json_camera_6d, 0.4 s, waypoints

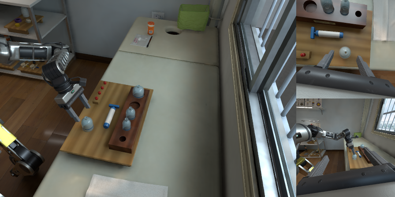R -443 135 592, 26 -61 75, 95 2 -31, 110. L -273 57 943, 35 76 54, -33 64 -69, 71. Base. Camera 1510, 5 -72 -69
{"right": {"position": [-0.443, 0.135, 0.592], "rotation": [-0.175, -0.793, -0.584, 0.949, 0.021, -0.313], "gripper": 0.110}, "left": {"position": [-0.273, 0.057, 0.943], "rotation": [0.876, -0.065, -0.477, -0.329, 0.641, -0.693], "gripper": 0.071}, "base": [0.000, 0.000, 0.000]}

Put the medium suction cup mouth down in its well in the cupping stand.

{"right": {"position": [-0.443, 0.135, 0.592], "rotation": [-0.175, -0.793, -0.584, 0.949, 0.022, -0.313], "gripper": 0.110}, "left": {"position": [-0.263, 0.106, 0.983], "rotation": [0.877, -0.064, -0.476, -0.330, 0.641, -0.693], "gripper": 0.071}, "base": [0.000, 0.000, 0.000]}
